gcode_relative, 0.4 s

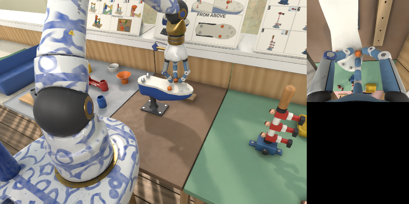R 514 -45 169, 0 1 -100, 84 -55 -1, 25, tips 0 -20 146, 18 10 147, -18 10 147. Base. Camera -114 -328 589, 67 42 -61, 49 -87 -7

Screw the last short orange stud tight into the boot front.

G91 G1 X0.0 Y0.0 Z-0.1 A-0.3 B-0.5 C50.0 S24.8
